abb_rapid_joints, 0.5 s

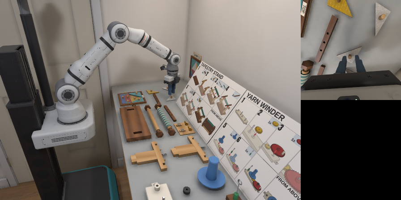R joints -7 42 83 0 56 -114, 673 80 47, -1 0 -100, 85 53 -1, 25. Torso joints 425. Base. Camera 217 -1078 638, 23 86 -46, 96 -27 -1
MoveAbsJ [-7.4,41.7,82.8,0.0,56.2,-114.3], vmax, fine, tool0;
g_MoveTo 25.3;
Set_torso [425.3];
Set_base [0.0,0.0,0.0];

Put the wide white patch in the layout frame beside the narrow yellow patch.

MoveAbsJ [-7.0,43.3,84.5,0.0,52.7,-114.8], vmax, fine, tool0;
g_MoveTo 0.3;
Set_base [0.2,0.0,0.0];
